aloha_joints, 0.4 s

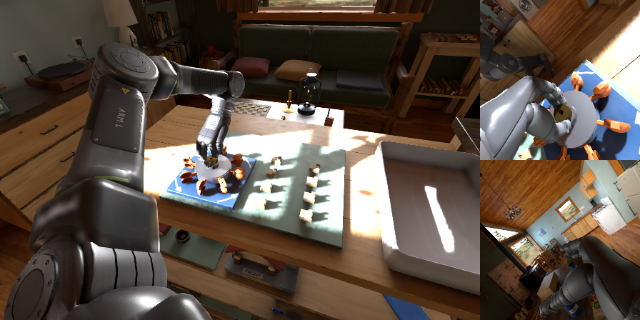R joints 30 133 23 129 -117 77 -21, 363 -352 601, 100 3 -9, 5 -97 23, 96, tips 15 -12 123, 21 106 124, 4 106 125, -13 107 122, -28 104 102. L joints -54 120 27 65 127 -105 -169, 357 545 88, 0 0 -100, 94 35 0, 27, tips 15 -26 124, 24 -67 125, 6 -68 125, -10 -43 56, -22 -42 51. Torso joints 270. Base. Head 49 38. Camera 76 67 530, 49 59 -64, 75 -66 -4
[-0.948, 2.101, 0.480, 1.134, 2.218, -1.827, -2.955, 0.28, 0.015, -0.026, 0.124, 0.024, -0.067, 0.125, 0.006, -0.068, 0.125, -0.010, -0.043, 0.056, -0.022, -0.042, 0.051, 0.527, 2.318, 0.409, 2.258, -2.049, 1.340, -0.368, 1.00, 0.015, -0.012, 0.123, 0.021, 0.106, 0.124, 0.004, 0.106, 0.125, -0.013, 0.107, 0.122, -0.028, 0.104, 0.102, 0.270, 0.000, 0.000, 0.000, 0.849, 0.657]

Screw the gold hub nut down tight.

[-0.951, 2.097, 0.484, 1.116, 2.248, -1.831, -2.913, 0.34, 0.015, -0.022, 0.124, 0.024, -0.069, 0.125, 0.006, -0.071, 0.125, -0.010, -0.043, 0.056, -0.021, -0.041, 0.052, 0.527, 2.318, 0.409, 2.258, -2.049, 1.340, -0.368, 1.00, 0.015, -0.012, 0.123, 0.021, 0.106, 0.124, 0.004, 0.106, 0.125, -0.013, 0.107, 0.122, -0.028, 0.104, 0.102, 0.270, 0.000, 0.000, 0.000, 0.847, 0.657]
